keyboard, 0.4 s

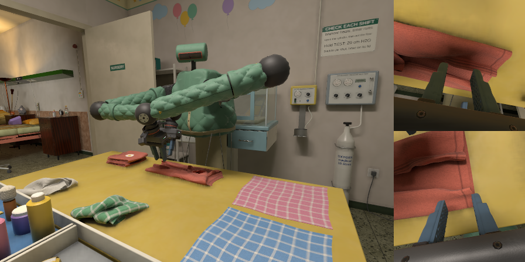R -157 260 970, -16 94 -29, -87 0 50, 36. L -164 248 842, 17 94 29, -87 0 50, 34. Base. Camera 1143, 0 16 99, 100 2 0

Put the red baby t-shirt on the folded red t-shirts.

R> a1 f24 s4 L> a37 f32 w25
